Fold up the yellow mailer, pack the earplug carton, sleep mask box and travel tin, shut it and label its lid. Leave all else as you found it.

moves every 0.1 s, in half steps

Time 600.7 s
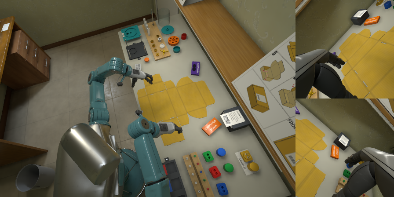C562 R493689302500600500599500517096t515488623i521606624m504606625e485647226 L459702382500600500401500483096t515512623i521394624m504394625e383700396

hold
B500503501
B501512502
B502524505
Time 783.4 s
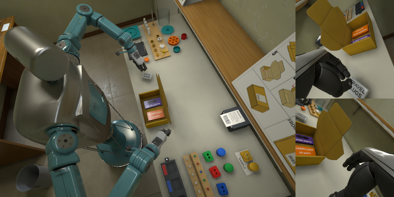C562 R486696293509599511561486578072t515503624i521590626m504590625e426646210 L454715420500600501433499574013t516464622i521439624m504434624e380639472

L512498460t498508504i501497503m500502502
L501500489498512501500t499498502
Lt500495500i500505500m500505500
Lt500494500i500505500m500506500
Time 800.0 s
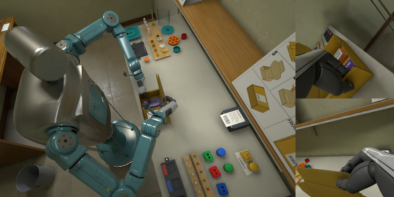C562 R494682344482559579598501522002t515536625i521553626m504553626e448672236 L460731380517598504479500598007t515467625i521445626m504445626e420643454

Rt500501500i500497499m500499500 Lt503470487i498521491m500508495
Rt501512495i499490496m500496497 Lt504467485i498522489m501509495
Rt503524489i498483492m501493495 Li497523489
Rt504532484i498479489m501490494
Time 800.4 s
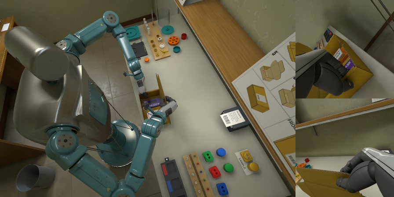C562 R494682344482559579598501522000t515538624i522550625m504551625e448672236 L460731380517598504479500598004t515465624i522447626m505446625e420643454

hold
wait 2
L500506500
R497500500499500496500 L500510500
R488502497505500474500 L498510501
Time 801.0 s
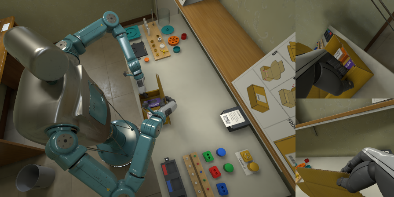C562 R494682344484559579598498521000t515539624i520550625m504551625e448672236 L460731380518598504479500598003t516465624i522447626m505446624e420643454

R478504494512500453500
R474506492511500449500
R478508494510500454500t503529486i498478489
R482510496510500457500
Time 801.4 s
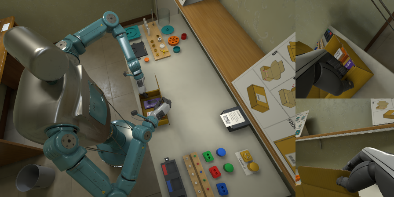C562 R490682343504554584591463520000t517539623i521552626m504550624e438680233 L460731380518598504479500598003t516465624i522447626m505446625e420643454

R482512496510500457500
R483514498509500455500i497475488m500492496
R486518498508500458500
R489520499508500461500
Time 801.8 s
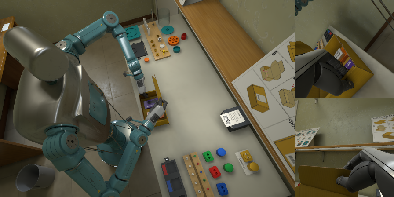C562 R487683342519545587575436516000t518540623i521553626m503549624e426691234 L460731380518598504479500598003t516465624i522447626m505446625e420643454

R489522499506502462500
R492526499507502459500
R492530499508502458500t500528486i497474486m502494496
R492532499508502458500
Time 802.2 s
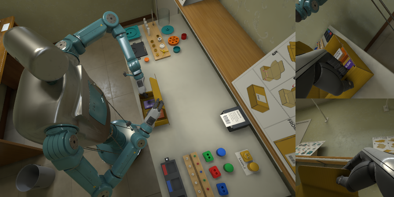C562 R484685341531532590553416511000t518541623i521553626m504550625e414700240 L460731380518598504479500598003t515465624i522447626m505446625e420643454

R494532499506502462500
R496532501506502465500t499526487m500491495
R497534500506500465500e471528550
R496534501507500464500e478524550
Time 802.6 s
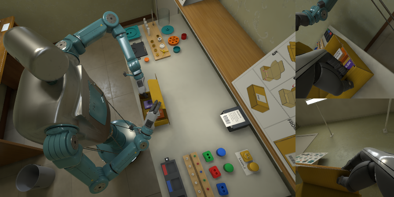C562 R482689341537517591529404506000t516541623i522552626m503552625e405706249 L460731380518598504479500598003t515465624i522447626m505446625e420643454

R497534500506500465500e490518546
R497532500506502468500e498514540
R501530502505502471500
R504532502505500471500i497476488m502488494
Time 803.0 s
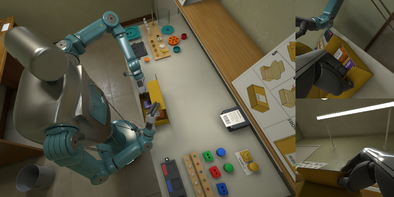C562 R481693341540502592505400500000t515540623i521551626m503553625e404709258 L460731380518598504479500598003t515465624i522447626m505446625e420643454

R506532501505500471500
R503526500503500480500 Lt505468485i497523488
hold
hold
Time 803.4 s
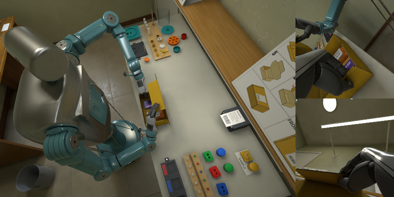C562 R481696341540495592492400498000t515539624i521550625m505553626e407710263 L460731380518598504479500598004t515465624i521447626m505446625e420643454

hold
Lt503483494i499512495m500504498
Lt501500500i501500500m500501500
Lt500501500i500499500m500499500
Lt500501500i500499500m500498500
Lt500501500i499498500m500498500
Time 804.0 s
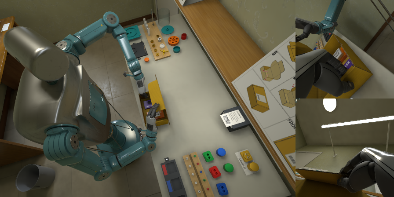C562 R481696341540495592492400498000t515539624i521550625m505553626e407710262 L460732380517598504479500598008t515467624i521444626m505444625e420644454

Lt500502500i500498500m500497500
Lt500508500i500488499m500491500
Lt500512500i500482498m500486500
Lt500515500i500481499m499483501
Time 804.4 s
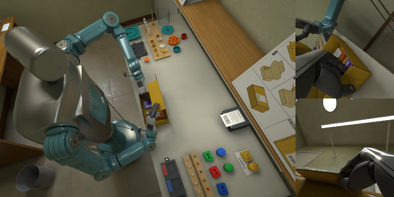C562 R481696341540495592492400498000t515539624i521550625m505553626e407710262 L460733380517598504479500598030t515476624i521430625m505432625e420644454

Lt500517500i500483500m499482501
Lt500518500i500485500m499482500
Rt504528486i497479489 Lt500518500i500484500m500482500
Lt500515500i500485500m500485500
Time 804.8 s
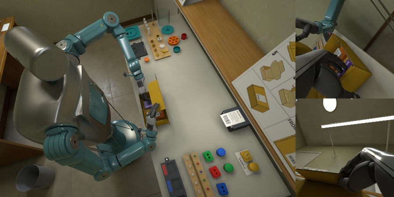C562 R481696341540495592492400498000t515539624i522550625m505553626e407710262 L460733380517598504479500598073t515498625i521410625m504409626e420644454

Lt500508500
Li500496500
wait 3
L501498502
L501496502
